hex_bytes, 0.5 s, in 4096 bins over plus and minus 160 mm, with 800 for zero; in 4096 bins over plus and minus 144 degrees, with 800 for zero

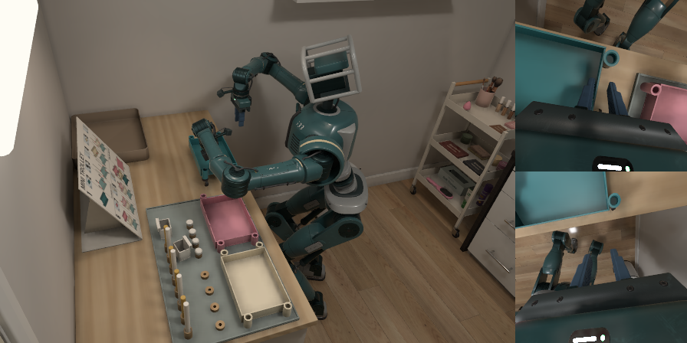R -20 897 1501, -1 100 0, -39 0 92, 34. L -77 980 1272, 36 93 10, 33 -2 -94, 24. Base. Camera 1049, 4 61 79, 100 -7 0

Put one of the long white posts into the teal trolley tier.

800800800800800800B087E699951985E80471DBED800800800
